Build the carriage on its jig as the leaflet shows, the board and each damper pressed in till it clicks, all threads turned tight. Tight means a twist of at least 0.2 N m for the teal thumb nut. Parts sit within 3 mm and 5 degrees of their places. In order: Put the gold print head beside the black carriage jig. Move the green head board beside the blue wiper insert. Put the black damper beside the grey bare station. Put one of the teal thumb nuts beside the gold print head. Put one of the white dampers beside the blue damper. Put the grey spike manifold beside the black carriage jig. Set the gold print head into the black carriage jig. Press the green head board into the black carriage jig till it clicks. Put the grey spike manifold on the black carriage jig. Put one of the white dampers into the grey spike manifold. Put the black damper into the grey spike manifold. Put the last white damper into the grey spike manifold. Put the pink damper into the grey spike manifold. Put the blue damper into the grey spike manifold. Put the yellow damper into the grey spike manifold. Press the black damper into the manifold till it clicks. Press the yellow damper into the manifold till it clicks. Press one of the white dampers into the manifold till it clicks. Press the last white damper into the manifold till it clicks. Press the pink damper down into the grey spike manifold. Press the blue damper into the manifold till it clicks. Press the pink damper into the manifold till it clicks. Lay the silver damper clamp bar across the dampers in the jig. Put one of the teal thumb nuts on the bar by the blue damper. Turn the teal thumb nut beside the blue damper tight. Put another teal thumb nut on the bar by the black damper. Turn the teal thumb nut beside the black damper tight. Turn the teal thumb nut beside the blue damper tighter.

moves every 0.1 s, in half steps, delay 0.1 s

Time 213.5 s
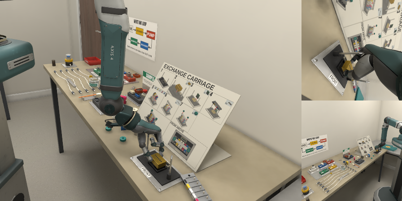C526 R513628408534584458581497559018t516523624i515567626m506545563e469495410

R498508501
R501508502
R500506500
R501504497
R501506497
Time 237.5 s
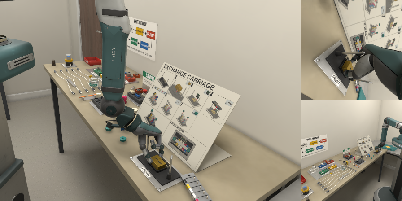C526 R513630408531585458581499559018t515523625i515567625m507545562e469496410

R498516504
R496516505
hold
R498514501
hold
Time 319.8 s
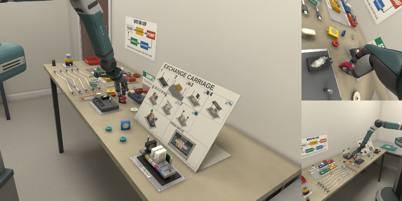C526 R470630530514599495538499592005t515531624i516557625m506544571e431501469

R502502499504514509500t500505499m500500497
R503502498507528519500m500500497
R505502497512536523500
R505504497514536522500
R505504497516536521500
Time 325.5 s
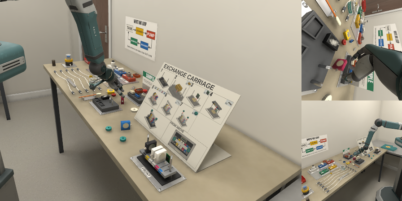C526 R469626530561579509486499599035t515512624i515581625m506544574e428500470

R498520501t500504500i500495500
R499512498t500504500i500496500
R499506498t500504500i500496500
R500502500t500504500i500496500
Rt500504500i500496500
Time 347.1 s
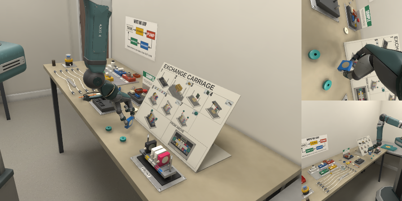C526 R486620457540589479547499588023t516521624i515571625m506544565e453485440

R551432420497520499500
R558440408497524499500
R561450402497524499500
R561458399498524497500
R563470395498526497500
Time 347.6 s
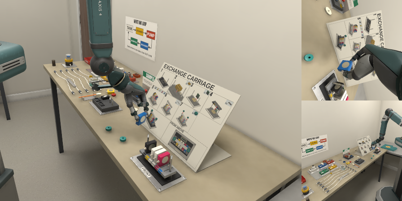C526 R500604434536588470564501577023t516521624i515571625m506544565e452469423

R564480392499526498500
R563492391496524498500
R563502391496522498500
R557514399498520497500
R546526413498516497500
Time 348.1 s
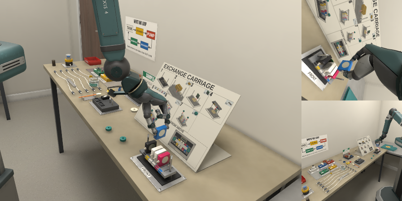C526 R518602403529587461580500560023t516521624i515571625m506544565e457469403

R528536444498510497500
R513540475
R503528493
R499510498
hold
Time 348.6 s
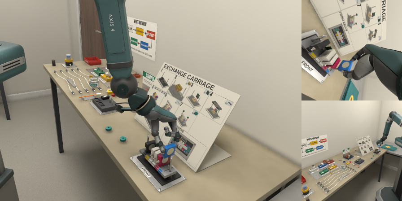C526 R522609396528586458583500556023t516521624i515571625m506544565e461477399

R497500499500500500500
R500500500
hold
R500500500
R499502498499498498500t499507499m500500499
R499504498496498498500
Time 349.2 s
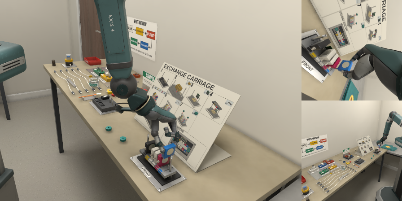C526 R522609396528586458583500556023t516521624i515571625m506544565e461477399

R501506497496496498500
R501514497
R499526498
R500534500
R500536500
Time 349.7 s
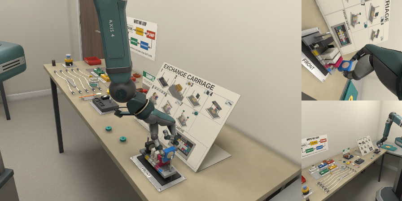C526 R522612395530585457582500558023t515521624i515571625m506544565e463480398

R498530501
R498520501
R499514503
R499512503
R499508503
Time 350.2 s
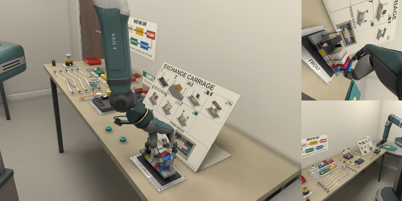C526 R522619395531585457582500558023t515521624i515571625m506544565e465486399

hold
R498502501t502507499
hold
R500502500
Rt501503500i500496500
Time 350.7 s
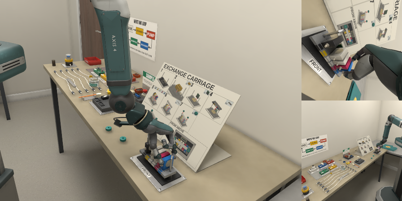C526 R521620396531585457582500558023t514521624i515571625m506544565e466487399

R500500500t499500500i501500500
Rt500498500i500502500
R500500500t500496500i500504500
R500494500t501490500i500511500m500500502
R500488500i500511500m500499506
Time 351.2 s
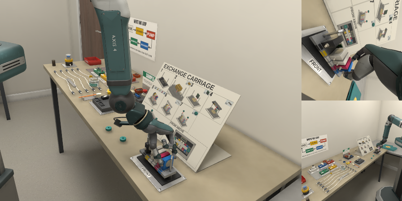C526 R521620396531585457582500558026t514519624i515574626m506544565e466487399

R494478506501500497500i500507500m500500506
R486468519504500495500m500500506
R474464541511502491500m500500504
R458472565519502488500m500500503
R447480584524500485500m500500502
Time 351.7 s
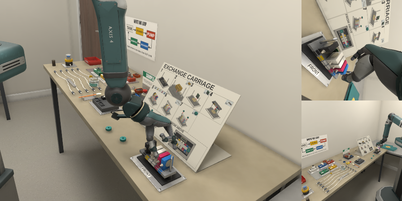C526 R518614400534585460582494557039t515510624i515583626m506544572e463482401

R439486594530500483500
R439490598532498484500
R441494600533496488500
R442498602535494492500
R444498602536492493500
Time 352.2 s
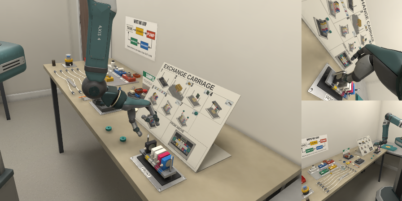C526 R504610425545588484579469553040t515509624i515583626m506544574e462483416

R448500604536490496500
R450500603535490499500
R451502605535488503500
R452502607534488509500
R454502606534488512500
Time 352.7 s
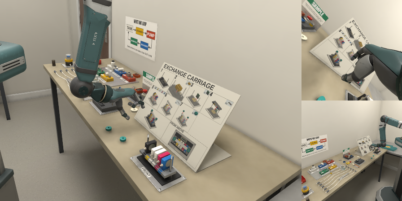C526 R490610454547587517574451546040t515509624i515583626m506544574e458490434

R457502606532488513500
R457504606530488517500
R458506608527488520500
R458506608524490523500
R459506607522490524500
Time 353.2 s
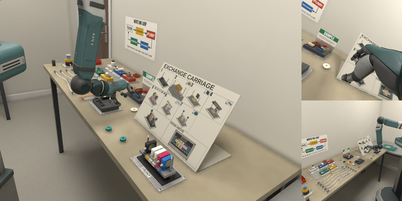C526 R478610483532583545577450539040t515509624i515583626m506544574e449494451

R460506609519492526500
R460508609516492528500
R460510609514494529500
R461512610511494531500
R461514610508496531500
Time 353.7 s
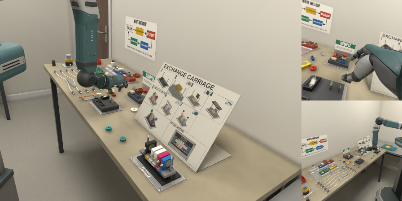C526 R467613513507579561585463538040t515509624i515583626m506544574e437495463

R460514609505496530500
R462518608502498529500
R464524606501500531500
R467534600501500528500
R470544586499502524500
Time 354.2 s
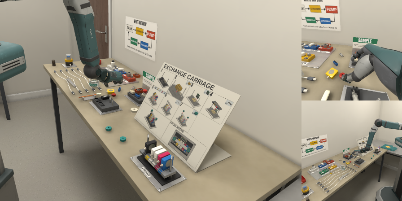C526 R456618543483575564591488538040t515509624i515583626m506544574e426500472

R478548562499502517500
R489548535498500508500
R497536514499500503500
hold
R502504499
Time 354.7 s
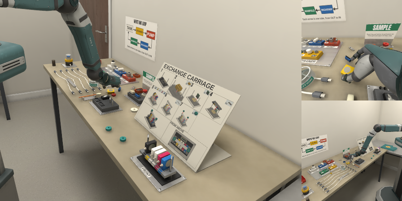C526 R450630557474572564593501538040t515509624i515583626m506544574e422515475

R502500499500500500500
hold
R502506499t501505500i500496500
R502520499
R500528500499498498500t500504500i500496500
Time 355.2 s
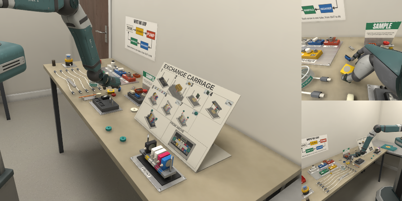C526 R450631557474572564593500538037t515511624i515582626m506544574e422515475

R500526500t500504500i500495500
R499520498500500500500i500495500
R502514499t500504500i500494500
R502510499t500504500i500494500
Rt500504500i500494500
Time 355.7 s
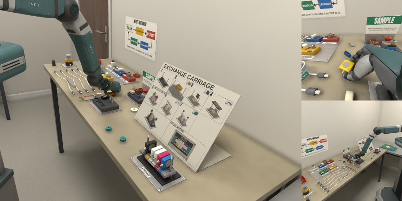C526 R450636557474573563593500538028t515517624i515574626m506544574e422521475

Rt500504500i500494500
Rt500501500i500498500
Rt500504499i500495498m500500499
Rt500507499i501492498m500500497
Rt499506499i500494499
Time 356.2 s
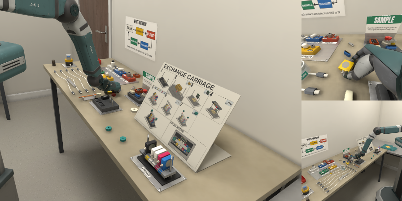C526 R450637557474573563593500538024t516518624i515571625m506544574e422522475

R500494500t499505499i500496499m500500497
R500486500m500500497
R502472496i500495499m500500497
R505454490500502500500t501505500m500500497
R518444472498506501500
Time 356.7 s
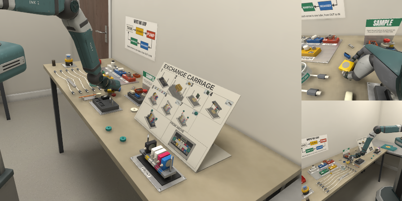C526 R451632557474573563593500538024t515519624i515571625m506544569e422519475

R533444443498510501500
R544450420499514503500t501506499
R549462407499518503500t500507499i501493499m500500499
R551476398499518503500t500508499i501492499m500501498
R551484394498520501500t500509498i501491498m500500497
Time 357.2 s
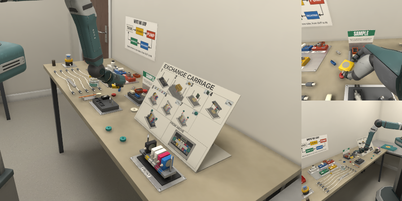C526 R463619535482573566597502524024t515519624i515570625m506544566e431498468

R548488393498520501500t501510498i502490498m500500497
R547494392498520501500t501511498i502489497m500501498
R546500390500522500500
R543506389500522500500i501489498m500501499
R543508389500522500500
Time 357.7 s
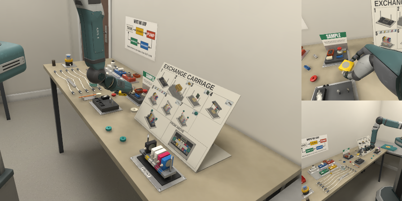C526 R475618506494573568600503506024t515519624i516570625m506545563e442493458

R542510388500522500500
R540512389499524498500
R539516390499524498500
R537518388499524498500
R537520388499526498500
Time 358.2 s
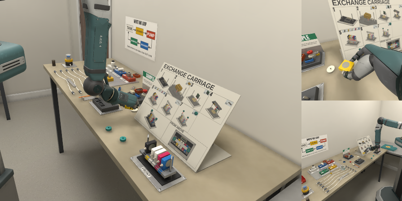C526 R485621479508573568599502486024t515519624i515570626m506545563e452495447

R537522388501526497500
R537526388499526498500
R535532395499524498500
R529540408499522498500
R521546432499516498500
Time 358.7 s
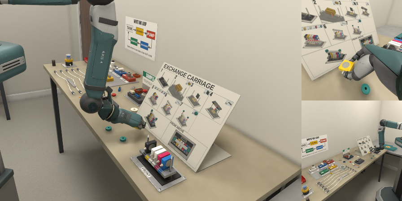C526 R495628450524573564593501464024t515519624i515570626m506545563e463503430

R512548464499508498500t501509499i501491498
R505538485t501508499i501492498
Rt501504500i500495499m500500501
Rm500499502
Rm500499503
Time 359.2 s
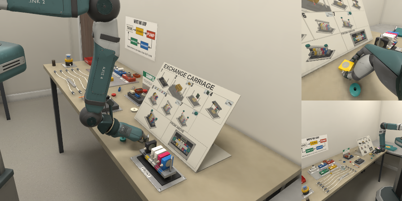C526 R497637444528573562591500459025t516519624i515570625m506545563e466513424

Rt500506499
hold
R501500502497498502500
R504500502481488507500t500504499i501496499m500500502
R505498504466476514500
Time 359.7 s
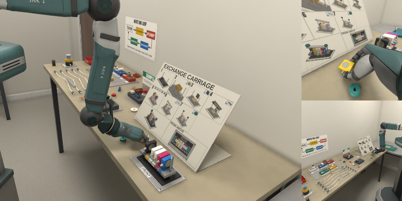C526 R497637444527575561592500460024t516519624i515570625m506544566e466513424

R504498507459468514500
R504498507460466511500t499505500
R504498507463466509500
R503500508467464504500
R502500506469464501500
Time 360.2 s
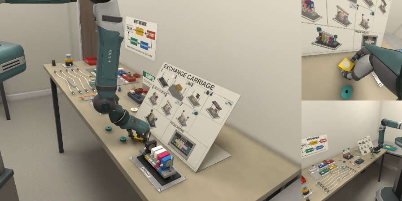C526 R498636444504594535599500489024t517518624i516570625m506544568e465501425

R502500506471466499500
R502500506473466498500t496504499
R502500506475466497500
R500502504475466495500
R499502506477466493500
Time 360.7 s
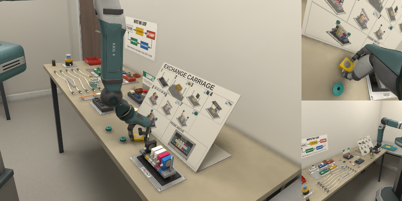C526 R498636444498599510598500521024t515518624i515570625m506544568e463497426

R499500506478466492500t500505500i500496500
R497502507477466491500
R497502507479464490500
R496502505478466488500
R496504505479466485500t501505499i501495499
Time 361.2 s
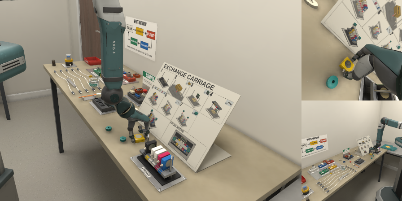C526 R498636445507599489586500551024t514519625i515571626m506544568e462496428

R496504505480466484500i501494499
R495504503479466482500m500500499
R495504503480466480500
R492506503479466475500
R491506501480466472500
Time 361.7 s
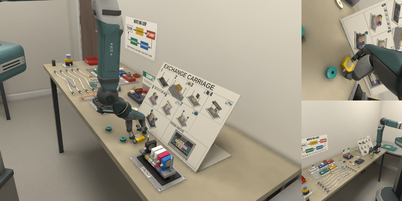C526 R497636445529593476565500576024t515519624i515570625m506544567e462498431

R491506501479466468500
R492508503479466464500
R493508500479466456500
R493508500481472455500
R493506500489482472500
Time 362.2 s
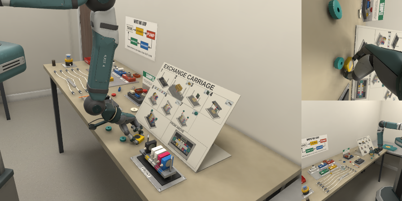C526 R497637445565572474538500593024t515519624i515570625m506544567e462507434

R497502499497494488500
R500500500
Ri501495499
R500494500t501504500i500496500
R500484500m500500501
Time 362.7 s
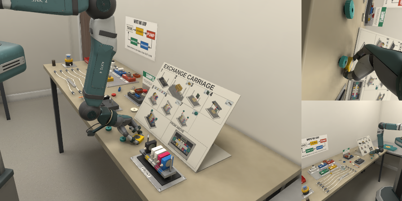C526 R497637445572565475533499594024t515519624i515570625m506544567e462512435

R500472500i500496499
R500468500
R500478500
hold
hold
